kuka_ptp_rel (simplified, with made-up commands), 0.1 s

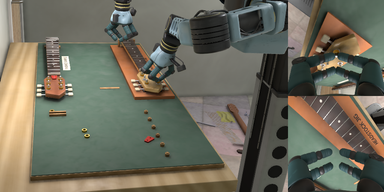R joints 112 55 -123 104 -81 74 83, 474 -265 102, 0 0 -100, -78 63 0, 13, tips 19 -15 109, 19 15 109, -19 14 109, -19 -14 109. L joints 85 40 -104 130 -119 64 136, 372 31 59, 24 -28 -93, 77 64 1, 4, tips 19 10 108, 19 -9 108, -19 -7 108, -19 6 108. Torso joints 723. Base. Camera 580 1346 574, -12 -91 -40, -99 10 7

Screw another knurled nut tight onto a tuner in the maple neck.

R: GRIP(13.0)
L: PTP_REL {A1 0.11, A2 0.21, A3 0.21, A4 -2.48, A5 7.55, A6 -1.25, A7 -17.98}
L: GRIP(0.0)
L: SET_thumb({thumb_x 0.0, thumb_y -1.0, thumb_z -1.0})
L: SET_index({index_x 0.0, index_y 1.4, index_z -1.1})
L: SET_middle({middle_x 0.0, middle_y 1.3, middle_z -1.4})
L: SET_ring({ring_x 0.0, ring_y -1.3, ring_z -1.2})
